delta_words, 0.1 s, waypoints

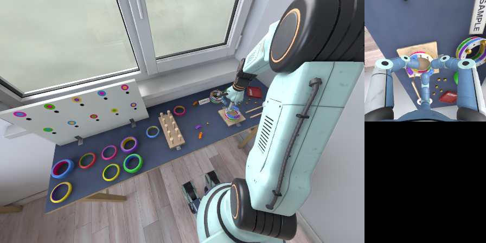R 274 551 477, -1 100 4, 30 -4 95, 25, tips 0 -21 132, 18 10 132, -18 10 132. Base. Camera 640, 0 83 56, 100 0 0

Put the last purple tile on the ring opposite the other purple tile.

R left 90 near 40 tipnear 2 ccw 24 tipright 1 close 1t500500500i500500500m500500500 B500501500
